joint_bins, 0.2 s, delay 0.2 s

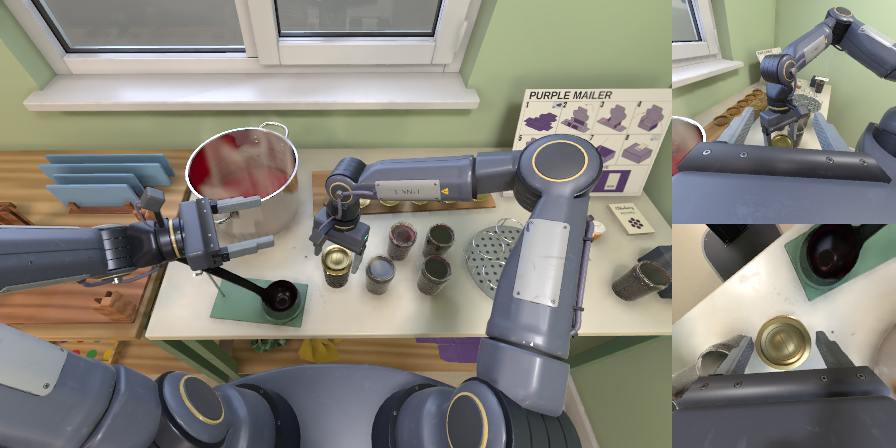R joints 10 63 51 98 122 -69 -83, 412 -1 103, -17 9 -98, 48 88 0, 86. L joints 40 12 15 131 70 67 33, 372 131 305, 36 -92 -15, -93 -36 0, 81. Torso joints 572. Base. Head 0 54. Camera 45 1 756, 58 0 -81, 0 -100 0

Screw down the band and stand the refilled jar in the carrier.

128 129 132 135 112 127 79 199 128 128 128 128 128 128 128 188 128 128 128 128 128 128
